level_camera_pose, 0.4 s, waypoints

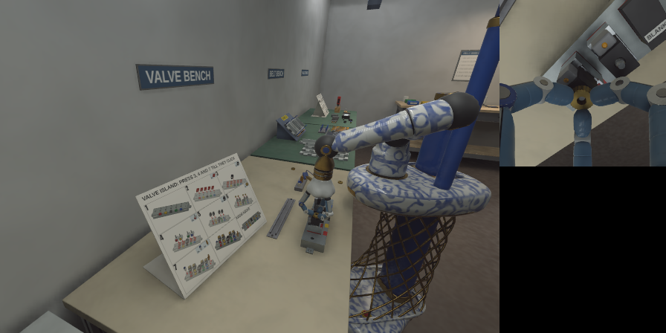R 240 468 689, 0 100 0, 99 0 -14, 19, tips 0 -18 132, 15 8 132, -15 8 132. Base. Camera 565, 0 38 92, 100 -1 0
R560617422500600500599500486019t500500500i500500500m500500500 B500500500

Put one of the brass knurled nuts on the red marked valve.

R560618422500600500598500521024t500497500i503502500m498501500
